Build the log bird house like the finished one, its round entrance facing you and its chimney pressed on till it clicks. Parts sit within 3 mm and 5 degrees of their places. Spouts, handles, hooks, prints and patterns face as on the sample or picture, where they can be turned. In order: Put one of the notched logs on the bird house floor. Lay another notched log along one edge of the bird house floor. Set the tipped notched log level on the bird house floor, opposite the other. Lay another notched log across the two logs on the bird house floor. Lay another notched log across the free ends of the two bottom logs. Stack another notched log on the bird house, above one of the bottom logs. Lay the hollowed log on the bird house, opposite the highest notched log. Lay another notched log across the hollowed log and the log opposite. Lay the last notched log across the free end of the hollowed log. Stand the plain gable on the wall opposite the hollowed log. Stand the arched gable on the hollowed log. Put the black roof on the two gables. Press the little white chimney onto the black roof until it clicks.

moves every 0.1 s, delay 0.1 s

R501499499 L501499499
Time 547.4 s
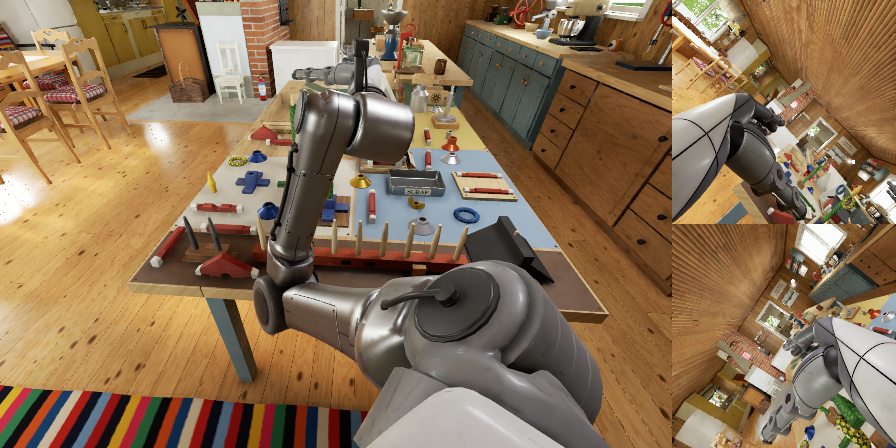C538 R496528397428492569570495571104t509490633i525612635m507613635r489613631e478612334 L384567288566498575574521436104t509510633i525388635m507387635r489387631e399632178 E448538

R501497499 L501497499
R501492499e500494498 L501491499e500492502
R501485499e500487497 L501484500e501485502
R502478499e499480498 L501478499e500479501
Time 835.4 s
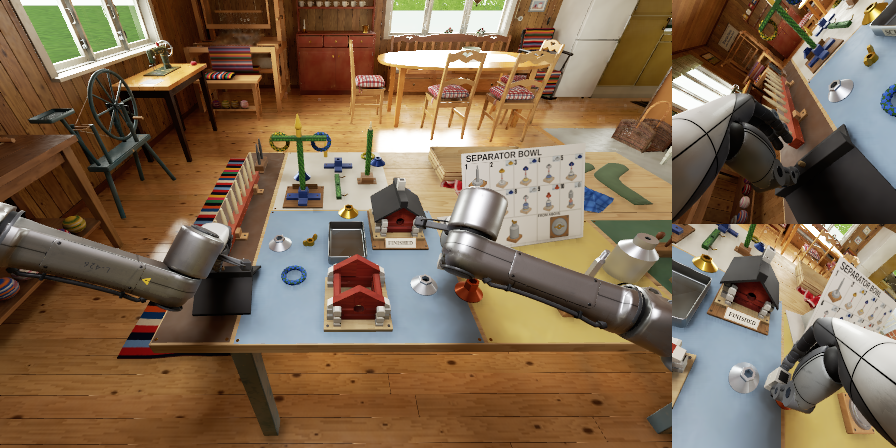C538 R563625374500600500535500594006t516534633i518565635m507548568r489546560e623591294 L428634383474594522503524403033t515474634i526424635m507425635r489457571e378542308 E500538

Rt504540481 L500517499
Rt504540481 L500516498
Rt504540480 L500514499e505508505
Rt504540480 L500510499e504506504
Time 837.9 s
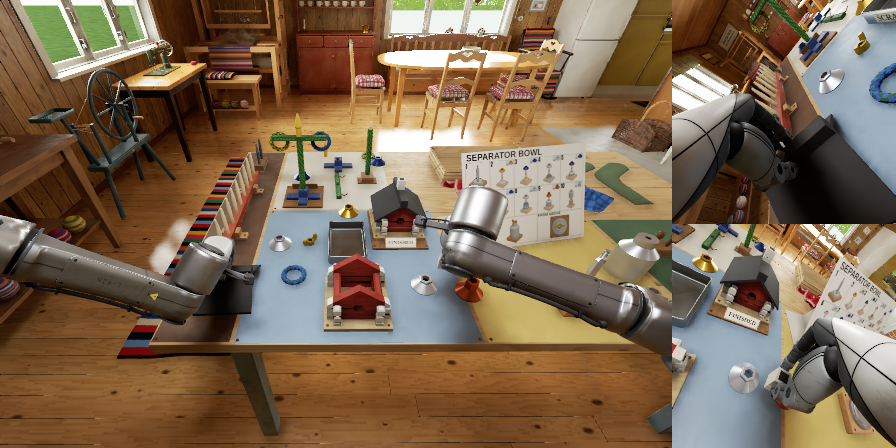C538 R563624374500600500535500594006t516534634i517565635m507548568r489546560e623590294 L428643383474594523503524403017t516468634i526435635m506434635r489456564e380549310 E500538

Rt504540481 L502477498500501500500t501479493
Rt504540481 L507464497500504500500t501479493r500499498e498477496
Rt504540481 L514456496500508500500t501479493r500498499e497471494
Rt504540481 L523461495500513500500t501479493e499476495
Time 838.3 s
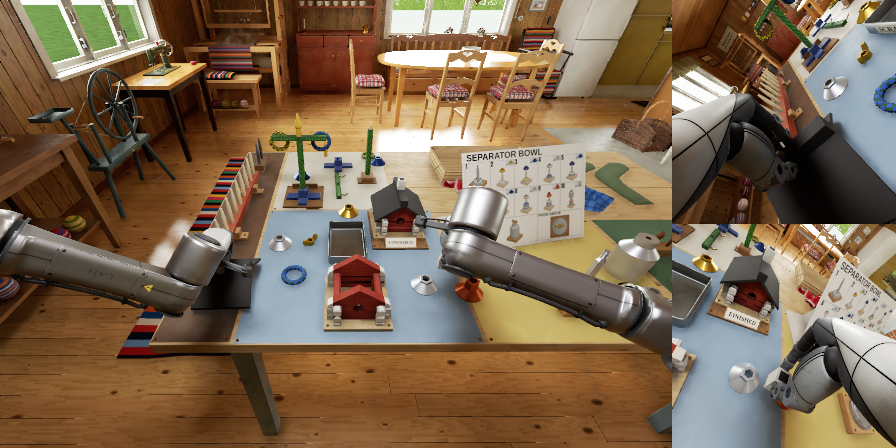C538 R563624374500600500535500594006t516534634i517565635m507548568r489546560e623591294 L430634383474594524500524403017t516468634i526435635m506434635r489455561e378543308 E500538

Rt504540481 L529470494500516500500t501479493e501482497
Rt504540481 L532475494500517500500t501479493e503485499
Rt504540481 L532477494500517500500t501479493
Rt504540481 L531477494500518500500t501479493
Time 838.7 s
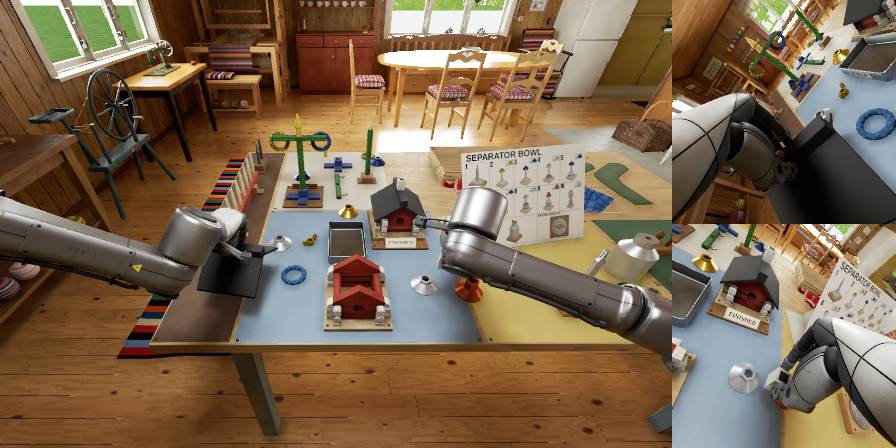C538 R563624374500600500535500594006t516534634i517565635m507548568r489546560e623591294 L442620381480594529479524405017t516468634i526435635m506434635r489453560e378534306 E500538

Rt504540481 L531477494500518500500t501479493
Rt504540481 L531478494500517499500t501479493e505487501
Rt504540481 L531480494500517499500t501479493e507487502
Rt504540481 L531484494500518500500t500479493
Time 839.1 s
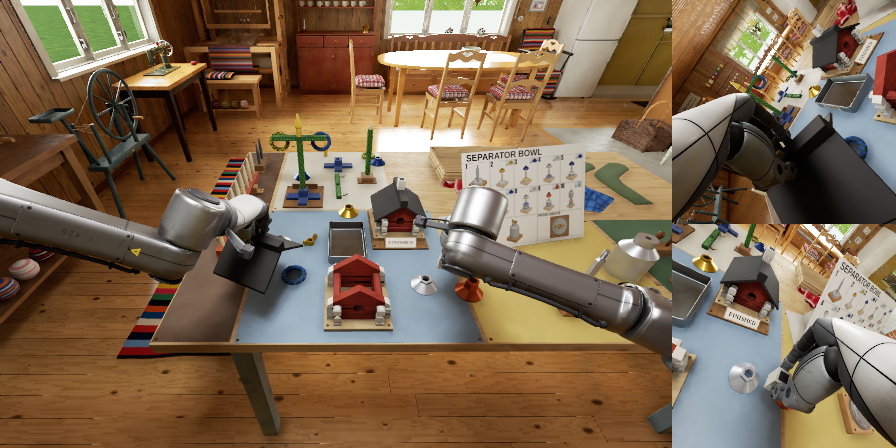C538 R563624374500600500535500594006t516534634i517565635m507548568r489546560e623591294 L456611379488594533454524414017t516468634i526435635m506434635r489453560e379528306 E500538

Rt504540481 L531488494500518500500t500479493
Rt504540481 L531492495500517499500t500479493
Rt504540481 L531497495500517499500t500479493
Rt504540481 L531499494500517500500t500479493
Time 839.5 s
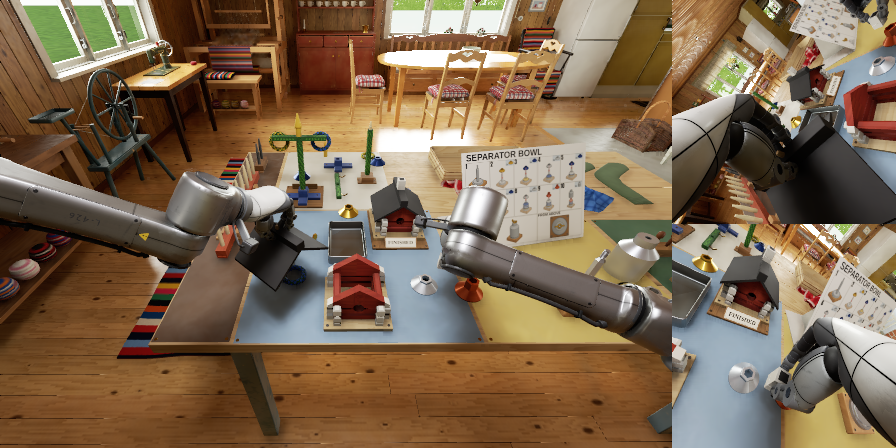C538 R563624374500600500535500594006t516534634i517565635m507548568r489546560e623590294 L470605377497594535433524430017t516468634i526435635m506434635r489453560e382525307 E500538

Rt504540481 L530499494500517500500t500479493
Rt504540481 L531499494500518499500t500479493m500510495
Rt504540481 L531499495500518499500t500479493
Rt504540481 L531500495500517500500t500479493
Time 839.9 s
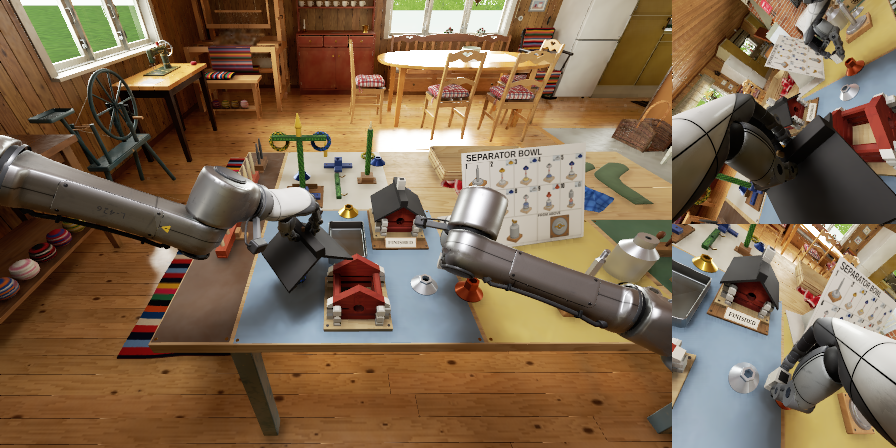C538 R563624374500600500535500594006t516534634i517565635m507548568r489546560e623590294 L484605375506594535417524450017t515468634i526435635m506434635r489453560e387527312 E500538

Rt504540481 L530499494500517500500t500479494
Rt504540481 L531499494500518499500t500479493
Rt504540481 L531500495500517499500t500479493
Rt504540481 L531504495500517500500t500479493
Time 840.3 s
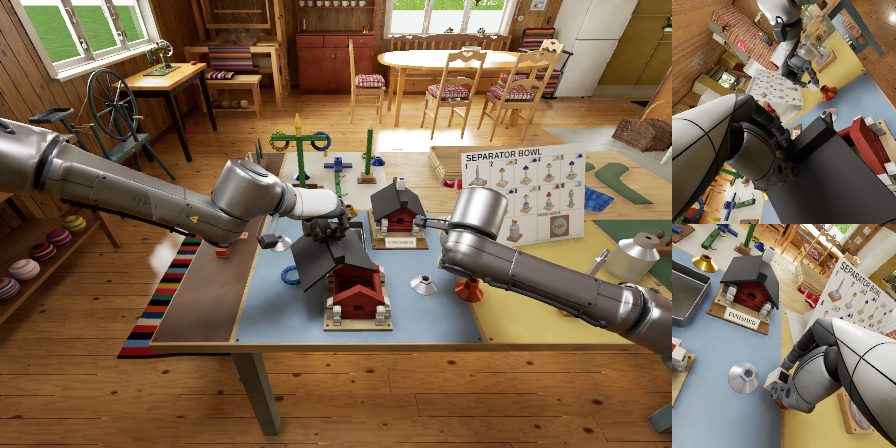C538 R563624374500600500535500594006t516534634i517565635m507548568r489546560e623590294 L499606372515594531407524474017t515469634i526436635m507435634r489453560e395527317 E500538

Rt504540481 L529509495500517500500t500479493
Rt504540481 L523522496500513500500t500479493
Rt504540481 L514533497500508499500t500479493
Rt503539481i508459475 L506531498500504499500t500479493
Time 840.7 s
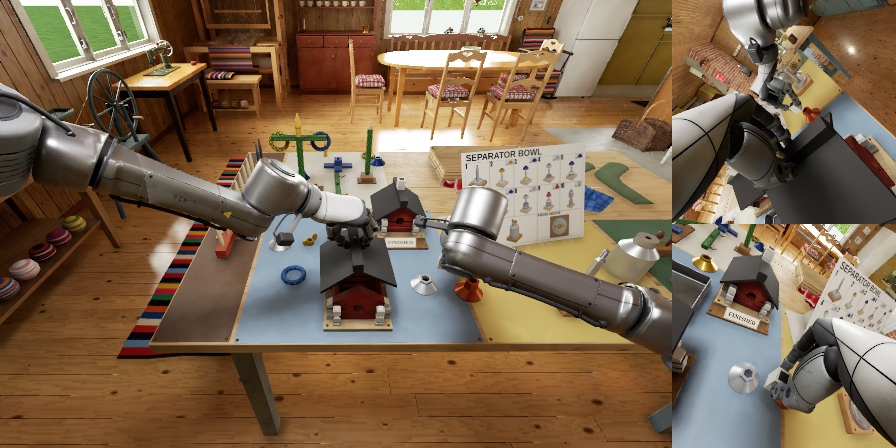C538 R563624374500600500535500594006t516534634i517565635m507548568r489546560e622590294 L511611371522594527403524497017t515469634i526436635m507435634r489453560e405532323 E500538

R499498499t503539481 L500521499t500479493m500509496
Rt503540481 L499509499t500479493
Rt504540481 Lt500479493
Rt504540481 Lt500479493
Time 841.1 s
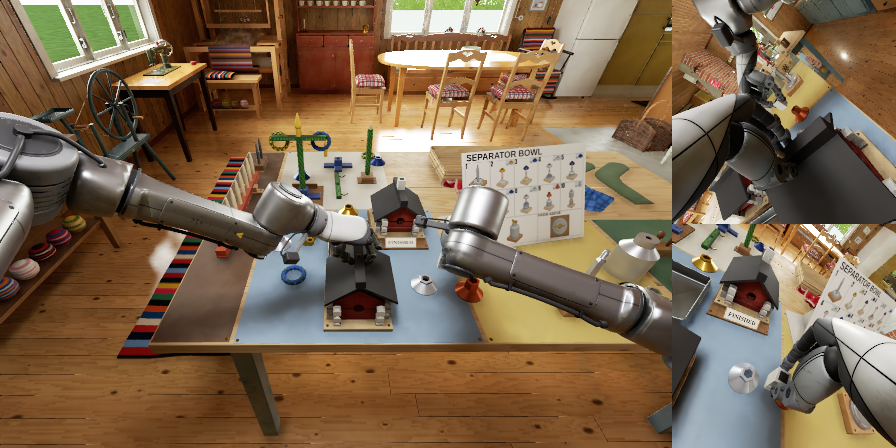C538 R563624374500600500535500594006t516534634i518565635m507548568r489546560e623590294 L513622370524594526403524500017t515469634i526436635m507435634r489453560e407542325 E500538

Rt504540481 Lt500479493
Rt504540481 Lt500479493
Rt504539481 Lt500479493
Rt504539481 L498498498t500479493
Rt504540481 Lt500479493
